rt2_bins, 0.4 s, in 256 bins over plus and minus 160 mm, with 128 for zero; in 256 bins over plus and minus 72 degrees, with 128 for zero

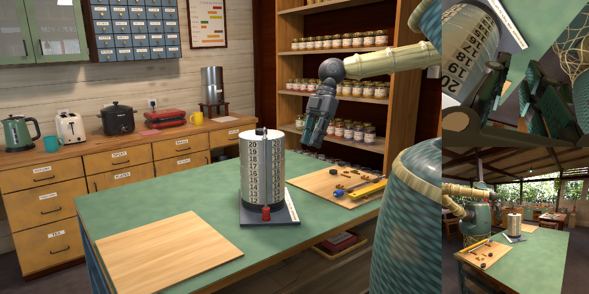R 604 -106 247, -10 42 -90, -97 -26 -1, 23. Camera -212 561 529, 88 -38 -27, -41 -91 -6

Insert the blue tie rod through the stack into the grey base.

0 132 66 90 146 133 123 202
